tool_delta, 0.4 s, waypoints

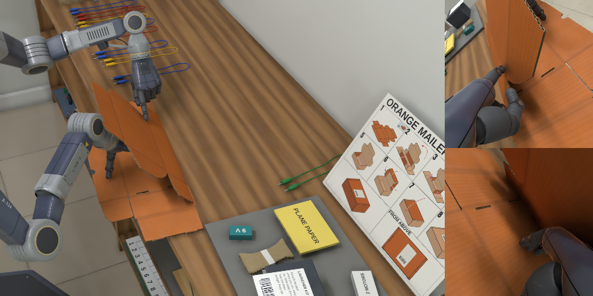R -218 1110 1204, 2 100 0, 68 -1 73, 96, tips 15 -12 123, 21 106 124, 4 108 125, -13 107 122, -28 104 102. L -196 1074 1435, -2 100 6, -35 -7 93, 0, tips 33 -81 86, 28 -147 92, 5 -40 64, -10 -38 59, -22 -37 55. Base. Camera 1925, 3 65 76, 100 -4 0

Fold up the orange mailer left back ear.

R502496515507501499500t500500500i500500500m503496503r500500500l500500500 L481510478514500484501t504500498i496514515m500500500r500500500l500500500 B500500500
